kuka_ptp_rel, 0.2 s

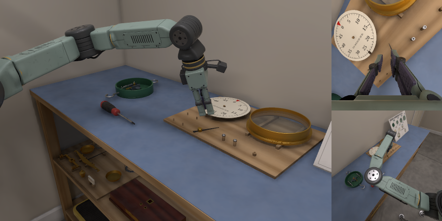R joints -23 98 82 94 98 89 -22, 786 -232 85, 31 -4 -95, -73 -65 -20, 20. Torso joints 619. Base. Camera 200 -767 444, 56 71 -42, 77 -63 -3

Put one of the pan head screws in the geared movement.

PTP_REL {A1 11.68, A2 0.80, A3 1.70, A4 -16.01, A5 -6.56, A6 6.70, A7 8.88}
